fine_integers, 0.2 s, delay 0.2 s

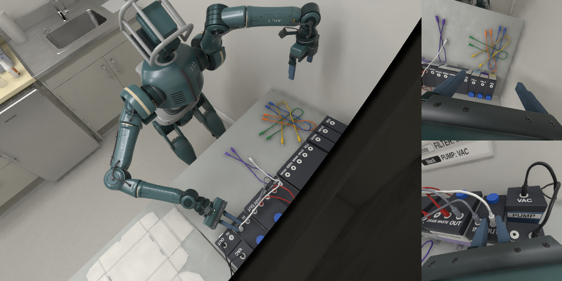R 642 -271 111, 86 29 -42, 32 -95 0, 19. L 479 322 372, 0 0 -100, 0 100 0, 110. Base. Camera 842 -365 1039, -50 27 -82, 69 70 -19
64163,-27086,11142,-24791,-4099,-15850,1862,47850,32247,37233,17,31404,8,11000,0,0,0

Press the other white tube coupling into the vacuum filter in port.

57860,-24597,16533,-25820,-2832,-13999,2462,47825,32247,37223,19,31403,10,11000,-10,-2,-2
